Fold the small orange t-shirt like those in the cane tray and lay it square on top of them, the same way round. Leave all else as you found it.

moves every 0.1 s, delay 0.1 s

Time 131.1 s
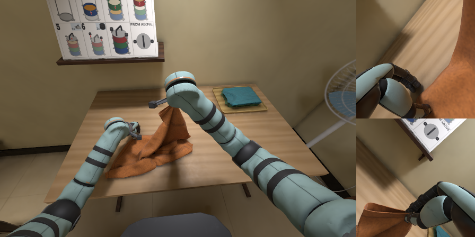C549 R496587349498598521492479597000t514533605i518541605m504540606e554595297 L447646351500600500495500400033t513484604i518438605m504438605e419615259 E495542

L501502499
hold
L500501499
hold
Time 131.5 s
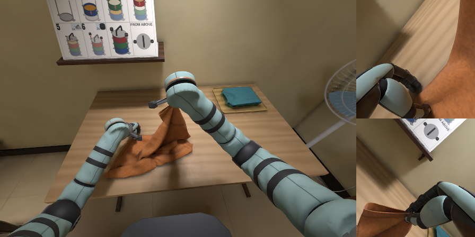C549 R496587349498598521492479597000t514533605i518541605m504540606e554595297 L447647351500600500495500400033t512483604i518438605m504438605e419615259 E495542

hold
L500501498t500496500i500505500m500505500
L500501497
L500501496t500496500i500506500m500505500
L500501496t500496500i500506500m499505500
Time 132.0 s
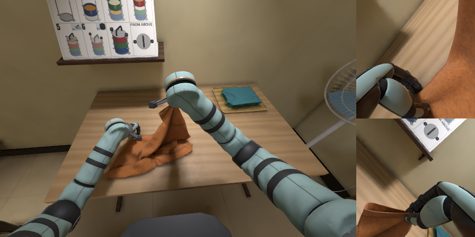C549 R496587349498598521492479597000t514533605i518541605m504540606e554595297 L447647350500600500495500400027t512481604i518442605m504442605e419615259 E495542

L500501496t500497500i500506500m499505500
L500501496t500497501i500506500m500505500
L500501496t500497501i500506500m500505500
L500501496t501497501i500506500m500505500
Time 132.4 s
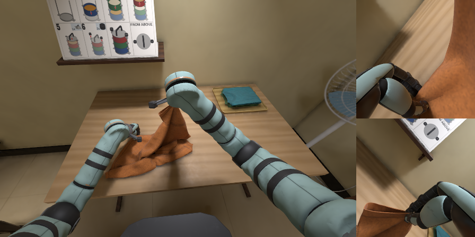C549 R496587349498598521492479597000t514533605i518541605m504540606e554595297 L447647349500600500495500400016t512476604i518448606m503447605e419616258 E495542

L500501496t501496500i500506500m500505500
L500501496t500495500i500507500m500506500
L500501497t500495500i500507499m500506500
Lt500496500i500508498m500506500
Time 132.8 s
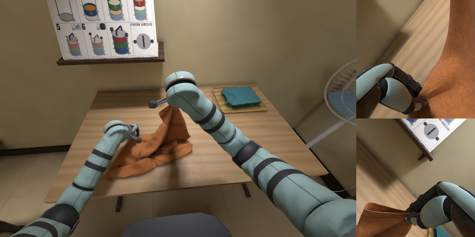C549 R496587349498598521492479597000t514533605i518541605m504540606e554595297 L447647348500600500495500400005t512471604i518454606m503453606e419616257 E495542

Lt500495500m500506500
Lt500499500m500506499
Lt501493498i499506498m500503498
Lt502484495i498511496m501506497
Lt503477491i497516493m501508495
